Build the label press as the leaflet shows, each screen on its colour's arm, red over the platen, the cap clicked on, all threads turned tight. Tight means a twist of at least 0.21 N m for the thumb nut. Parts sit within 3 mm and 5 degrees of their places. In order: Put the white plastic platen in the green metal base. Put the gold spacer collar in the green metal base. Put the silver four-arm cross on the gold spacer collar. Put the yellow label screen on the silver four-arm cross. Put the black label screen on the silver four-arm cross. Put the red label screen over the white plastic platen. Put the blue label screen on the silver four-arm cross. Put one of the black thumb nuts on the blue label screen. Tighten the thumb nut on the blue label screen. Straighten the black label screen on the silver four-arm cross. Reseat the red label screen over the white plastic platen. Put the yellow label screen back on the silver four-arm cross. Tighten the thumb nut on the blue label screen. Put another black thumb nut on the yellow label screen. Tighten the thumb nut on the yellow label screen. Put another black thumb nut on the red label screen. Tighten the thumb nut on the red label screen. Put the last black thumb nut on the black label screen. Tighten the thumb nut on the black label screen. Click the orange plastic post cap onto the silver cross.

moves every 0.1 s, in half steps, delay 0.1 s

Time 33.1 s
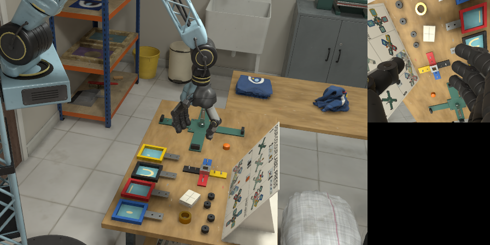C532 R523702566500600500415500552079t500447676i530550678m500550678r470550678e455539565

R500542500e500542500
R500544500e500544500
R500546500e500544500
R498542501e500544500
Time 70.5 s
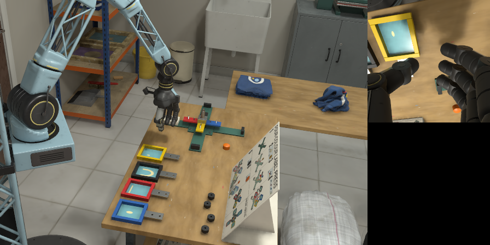C532 R493754656500600500537500593033t500471676i530527678m500527678r470527677e430592628

R477534475500482500500
R483534480500484500500
R487534485498488501500
R489532491498490501500
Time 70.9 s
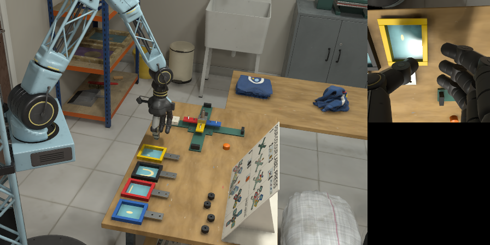C532 R488761651501600500524500597034t500470676i530527678m500527678r470527678e433593626

R495528494500492500500
R496524495
R499520498
R498516501
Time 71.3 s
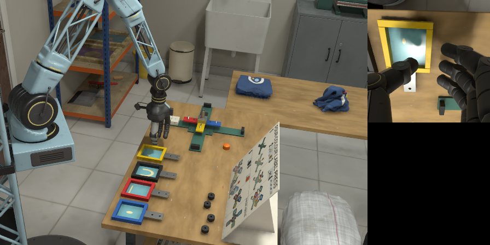C532 R487767650500600500520500598034t500470676i530527678m500527678r470527678e437595627

R500508500
hold
hold
hold
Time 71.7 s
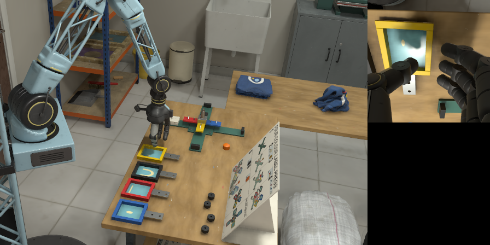C532 R487768650500600500520500598034t500470676i530527678m500527678r470527678e439597628

R500514500t500504500i500497500m500497500r500498501
R502528499t500505500i500496500m500495500r500496501
R502536499t500505500i500495500
R502532499t500505500i500495500m500495500r500494500
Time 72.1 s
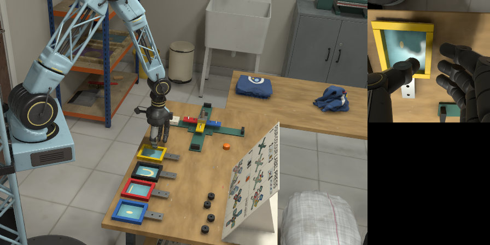C532 R487772650500600500520500598027t500474676i530525678m500524678r470525678e441598629

R500526500t500505500i500496500m500495500r500494500
R500520500t500505500i500495500m500495500r500494500
Rt500505500i500495500m500495500r500494500
Rt500505500i500495500m500495500r500494500
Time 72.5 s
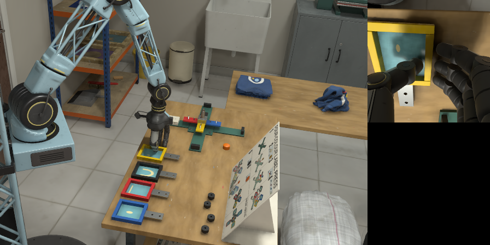C532 R487777650500600500520500598016t500479676i530519678m500519678r470518679e445602631

R498502501t500505500i500495500m500495500r500494499
Rt500505500i500495500m500495500r500497499
Rt500500499i500495500m500499500r500499499
Rt500506498i500498499m500497499r500495499
Rt500518492i500492496m500491496r500489496
Rt500529485i500487493m500485493r500484493
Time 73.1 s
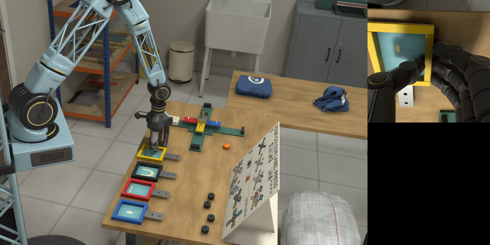C532 R487777650500600500520500598009t500482676i530514678m500514678r470514678e445602631

Rt500531483i500485493m500484493r500483492
Rm500484493
R500496500i500484494r500483493
R500480500500498500500t500529484
R503462500500494500500e473476489
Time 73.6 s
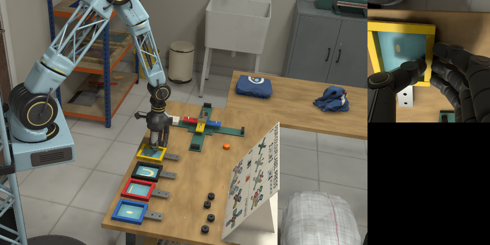C532 R487777650500600500520500598006t500484675i530514677m500513678r470513678e445602631

R508444504500478500500e466468479
R516434510500458500500e470468468
R533438517500442500500e484476466
R545448525498432501500
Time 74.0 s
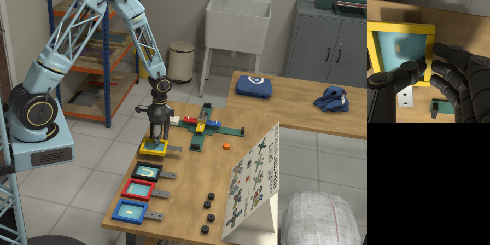C532 R489767651501600500504500600006t500484675i530514678m500513678r470513678e439596626

R556460529498428501500
R557470530498428501500
R557478530500428500500
R558482535500428500500
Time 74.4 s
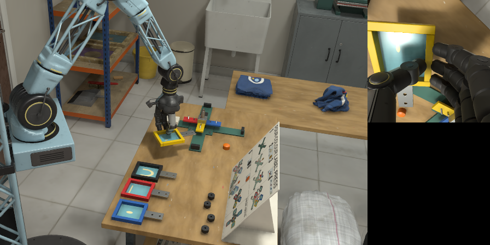C532 R499758656500600500455500589006t500484675i530514678m500513678r470513678e442595620

R560482533500428500500
R561486535500428500500
R561492535502432499500
R558504532502440499500
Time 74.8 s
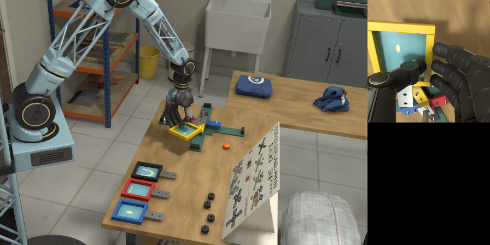C532 R512754664500600499416500554006t500484675i530514678m500513678r470513678e450600617

R545522525502452499500e541534505
R529540515502462499500e537534510
R512544508500478497500e527528511
R504536502
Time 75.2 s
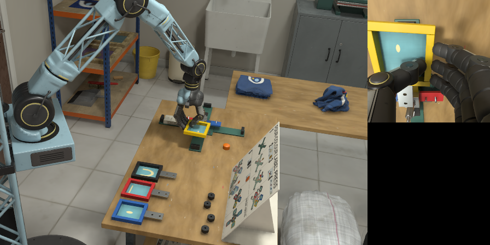C532 R522758669500600500402500520006t500484675i530514678m500513678r470513678e460607617

R498520501
hold
R499500498
hold
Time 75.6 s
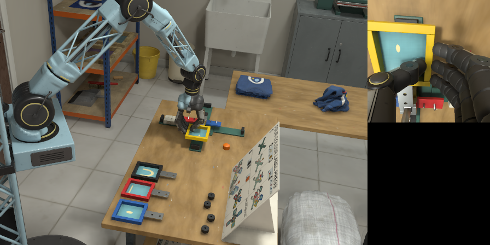C532 R522764670501600500401501516006t500484675i530514678m500513678r470513678e462610618

hold
R500502500
R500506497500500503500
R500510497
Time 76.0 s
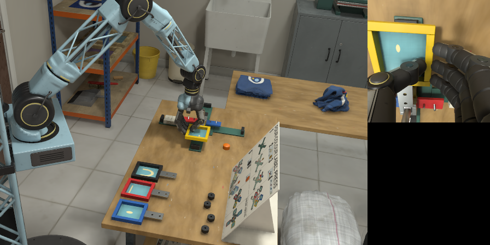C532 R522764669501600500401501517006t500484675i530514678m500513678r470513678e462610618

R502512499t500529485i500483493
R500510500
R500510500
R497512500
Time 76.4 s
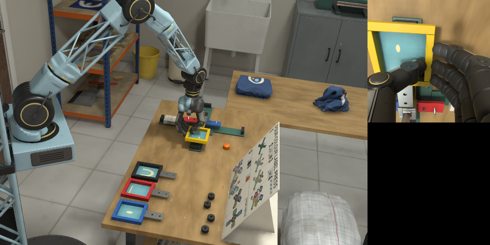C532 R522766669500600500401500517006t500484675i530514678m500513678r470513678e464611618

R497516500
R497516500
R500514500
hold
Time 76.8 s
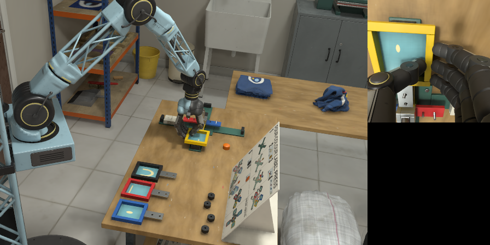C532 R522770669500600500401500517006t500484675i530514678m500513678r470513678e465613619

hold
hold
hold
Rt500515494i500491497m500492497r500491497
Rt500501500i500499500m500499500r500499500
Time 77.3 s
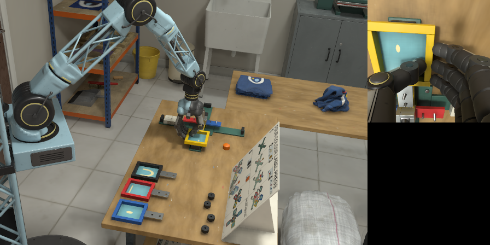C532 R522770669500600500401500517006t500484675i530514678m500513678r470513678e465613619

Rt500499500i500501500m500501500r500501500
hold
R500500500t500500499i500501499m500501499r500501499
R499494498t500499500
R500478500t500495500i500505500m500505500r500505500
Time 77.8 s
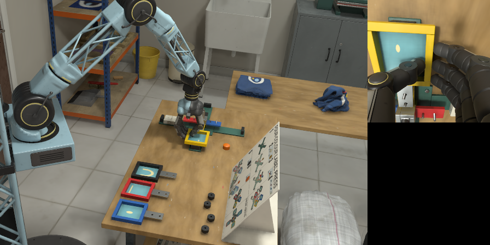C532 R522770669500600500401500517010t500482676i530516678m500515678r470515678e465613619

R499458498500504500500t500490500i500509500m500509500r500510500
R491432489500514500500t500488500i500511500m500511500r500511500
R481420474500526500500t500492500i500508500m500508500
R463436447500544500500
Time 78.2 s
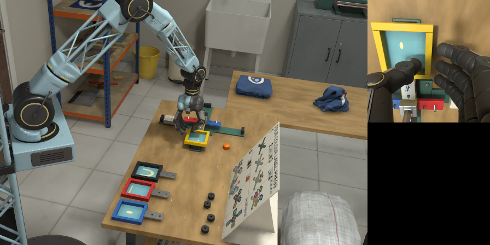C532 R521762668500600500402500521026t500474676i530523678m500523678r470523678e461608617

R447468425500562500500t500499500
R441494414500572500500
R440506417498574501500e450466493
R441512421500574503500e456472498
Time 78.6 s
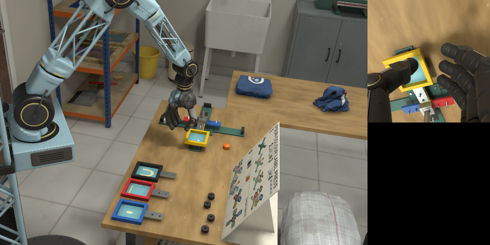C532 R511753654501600501419500558034t500470676i530527678m500527678r470527678e449597611

R443514423500574503500
R443516420500576500500
R443520420498574501500
R444522421498570501500
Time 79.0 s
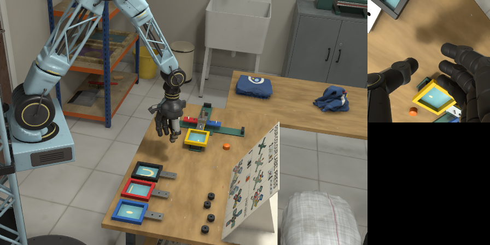C532 R499756638500600501461499592034t500470676i530527678m500527678r470527678e440591610

R447526425498564501500
R452530433500552500500
R462534449500540500500
R476538465498526501500
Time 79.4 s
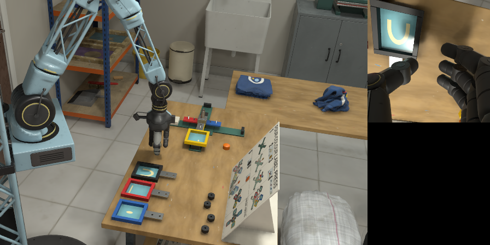C532 R488762622500600501507499600034t500470676i530527678m500527678r470527678e438589608

R487536482498512501500
R495522494
R499506498
R500500500500500500500
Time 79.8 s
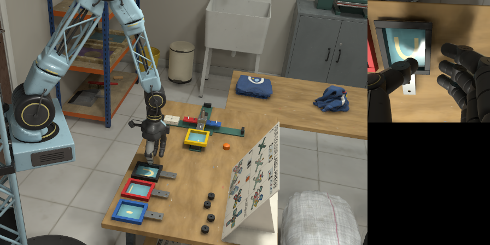C532 R485769617500600500519500598034t500470676i530527678m500527678r470527678e442592608

R500500500
R500502500t500502500i500499500m500499500r500499500
R500512500t500505500i500496500m500496500r500495500
R500526500500498500500
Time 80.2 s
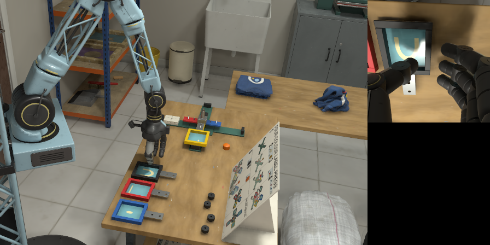C532 R485769617500600500519500598033t500471676i530527678m500527678r470527678e442592608

R499534498t500505500i500496500m500496500r500495500
R497534500t500505500i500496500m500496500r500495500
R497526500t500505500i500496500m500496500r500495500
R500520500t500505500i500496500m500496500r500495500
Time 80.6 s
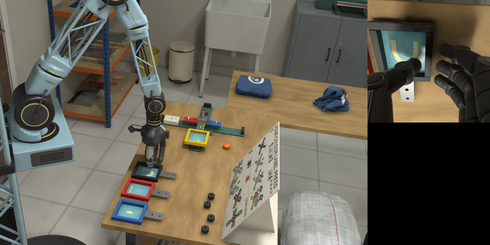C532 R484775617500600500518500598023t500476676i530523678m500522678r470521678e448596609

Rt500505500i500496500m500496500r500495500
Rt500505500i500496500m500496500r500495500
Rt500504500i500496500m500496500r500495500
Rt500499500i500496500m500496500r500499500
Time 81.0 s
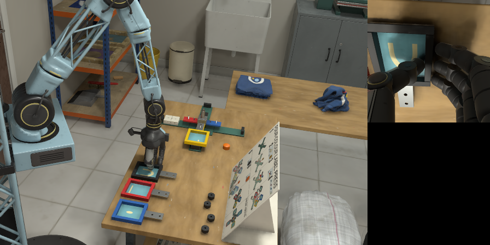C532 R484777617500600500518500598013t500482676i530518678m500518678r470515678e451598610

Ri500496500m500496500
Ri500501500m500496500r500501500
Ri500501500m500495500
Rt500512496i500495498m500496498r500494498
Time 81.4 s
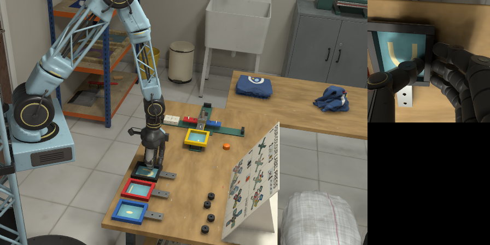C532 R484777617500600500518500598010t500481676i530515678m500514678r470515678e451598610

Rt500523489i500487495m500490495r500487495
Rt500532483i500483493m500485493r500483493
R500496500t500529484
R500480500m500484493
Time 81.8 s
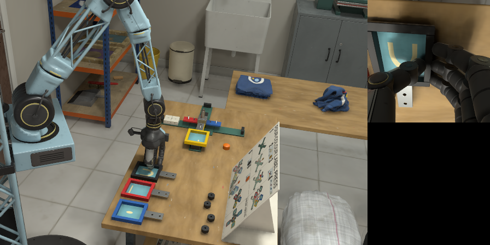C532 R484777617500600500518500598006t500484675i530513677m500513678r470513678e451598610

R501458502t500528485
R504432505499502498500
R505410509500506500500e415450498
R512394521500514500500e404448498
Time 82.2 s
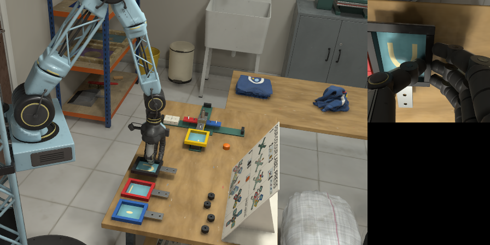C532 R485769618500600500519500598006t500484675i530513677m500513678r470513678e443593608

R520388533498522501500
R531396552498528501500
R544410570498530501500
R555432587500534500500
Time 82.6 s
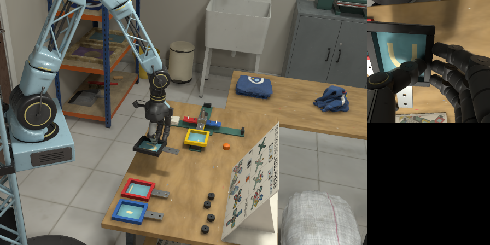C532 R488747624500600500532499595006t500484675i530513677m500513678r470513678e424583608

R561452597500534500500
R564470603500536500500
R563480606500538500500
R563488606500538500500
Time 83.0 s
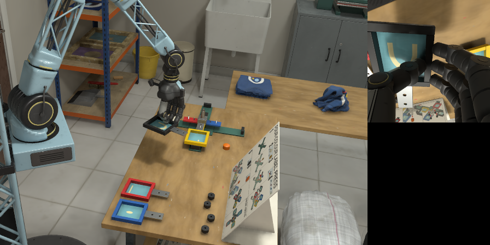C532 R501736644500600500555500584006t500484675i530513677m500513678r470513678e424585616

R565490605500538500500
R565492605502540499500
R563494606502540499500e528548573
R563496606502540499500e529554575
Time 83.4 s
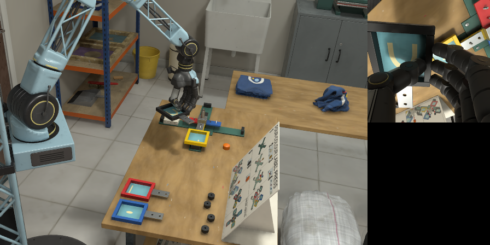C532 R514733666499600500576501565006t500484675i530513677m500513678r470513678e431593630

R565498608502540499500e531560574
R566502604502538499500
R565504605502538499500
R565506605502538499500
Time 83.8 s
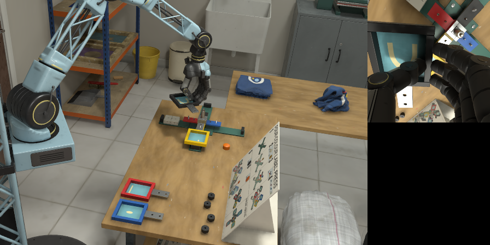C532 R528733688499600500592501540006t500484675i530513677m500513678r470513678e438606646

R565508605502536499500
R564512603502534499500
R561520600502532499500
R557532593502530499500e558600535
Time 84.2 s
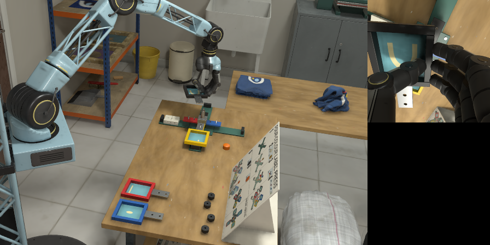C532 R541735711499600500599501514006t500484675i530513677m500513678r470513678e447624659

R554542585503528497500e571600513
R549556571503524497500e572602502
R541574557503522497500e557604509
R528582542502518499500e537594513
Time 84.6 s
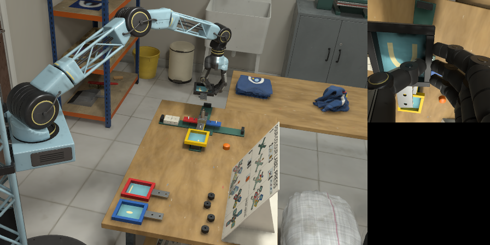C532 R552743729499600500600501494006t500484675i530513677m500513678r470513678e460647664

R515578524502510499500
R508564506502504499500
R504546499t500527486r500484493
R502528499
